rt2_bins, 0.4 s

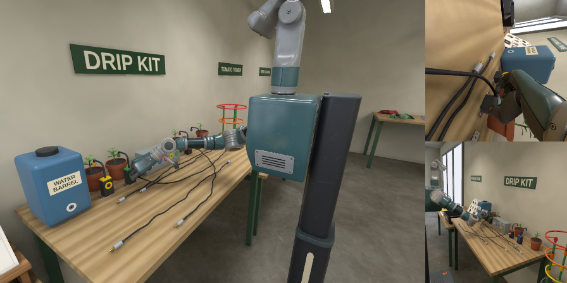R 672 61 44, 67 8 -74, -8 100 4, 2, tips 19 33 107, 20 58 108, 6 43 66, -10 41 58, -21 40 53. Base. Camera -75 616 513, 48 -82 -31, -86 -51 2

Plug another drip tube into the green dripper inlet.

0 128 129 128 128 128 128 255 128 128 128 128 128 128 128 129 127 128 128 128 128 129 127 128 128 128
